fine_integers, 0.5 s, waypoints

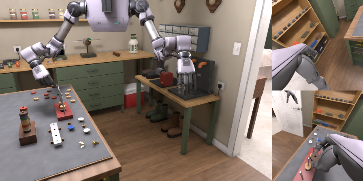R 407 -288 189, -25 34 -91, 86 51 -4, 14, tips 15 26 124, 22 66 126, 5 44 66, -12 42 58, -28 39 53. L 592 425 254, 0 0 -100, -100 0 0, 96, tips 15 12 123, 26 -105 124, 5 -106 125, -16 -106 122, -40 -102 103. Base. Camera 1496 253 584, -93 -4 -36, -5 100 0
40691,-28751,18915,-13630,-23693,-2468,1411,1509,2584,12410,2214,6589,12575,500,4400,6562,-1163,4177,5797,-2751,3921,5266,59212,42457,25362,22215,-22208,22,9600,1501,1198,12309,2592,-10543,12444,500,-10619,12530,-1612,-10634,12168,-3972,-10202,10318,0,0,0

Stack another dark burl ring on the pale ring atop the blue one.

39421,-26720,18084,-13633,-23690,-2471,0,1623,3116,12297,2206,6102,12458,500,4401,6601,-1176,4181,5802,-2774,3915,5300,59215,42452,25367,22215,-22204,27,9600,1500,1194,12310,2592,-10540,12445,500,-10616,12531,-1612,-10633,12168,-3972,-10201,10319,9,17,-1
